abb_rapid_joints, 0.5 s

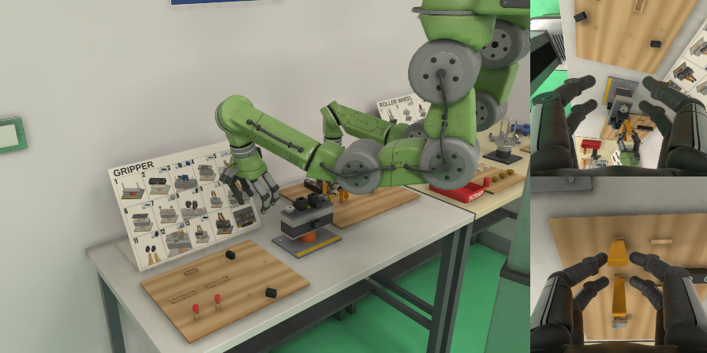R joints 3 7 34 57 138 121 151, 548 -224 92, -1 0 -100, 96 -28 -1, 26, tips 19 -21 147, 18 22 147, -18 22 147, -18 -22 147. L joints 12 -10 73 49 133 152 -72, 505 224 230, -1 -27 -96, 100 -4 1, 59, tips 19 38 146, 18 -37 146, -18 -38 146, -18 37 146. Torso joints 820. Base. Camera -190 1054 762, 57 -72 -40, -78 -62 -2
T_ROB_R: MoveAbsJ [3.3,7.4,34.0,56.5,138.3,121.5,151.4], vmax, fine, tool0;
T_ROB_R: g_MoveTo 26.5;
T_ROB_R: Set_thumb [18.6,-20.6,146.8];
T_ROB_R: Set_index [18.4,21.9,146.9];
T_ROB_R: Set_middle [-18.4,22.4,146.6];
T_ROB_R: Set_ring [-18.4,-21.9,146.7];
T_ROB_L: MoveAbsJ [12.4,-10.0,72.5,48.9,133.3,151.5,-71.6], vmax, fine, tool0;
T_ROB_L: g_MoveTo 59.1;
T_ROB_L: Set_thumb [18.8,37.7,146.4];
T_ROB_L: Set_index [18.4,-37.4,146.2];
T_ROB_L: Set_middle [-18.4,-37.8,146.3];
T_ROB_L: Set_ring [-18.4,37.2,146.2];
Set_torso [820.5];
Set_base [0.0,0.0,0.0];

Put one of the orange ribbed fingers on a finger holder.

T_ROB_R: MoveAbsJ [3.3,9.2,29.2,55.4,142.1,114.8,155.1], vmax, fine, tool0;
T_ROB_R: g_MoveTo 0.0;
T_ROB_R: Set_thumb [18.6,-6.7,144.0];
T_ROB_R: Set_index [18.4,4.4,142.7];
T_ROB_R: Set_middle [-18.4,6.5,142.7];
T_ROB_R: Set_ring [-18.4,-5.0,142.8];
T_ROB_L: MoveAbsJ [12.4,-9.9,72.5,48.9,133.3,151.5,-71.6], vmax, fine, tool0;
T_ROB_L: g_MoveTo 59.3;
T_ROB_L: Set_thumb [18.6,38.0,146.3];
T_ROB_L: Set_index [18.4,-38.1,146.1];
T_ROB_L: Set_middle [-18.4,-38.0,146.3];
T_ROB_L: Set_ring [-18.4,37.4,146.1];
Set_base [-0.1,0.1,0.0];
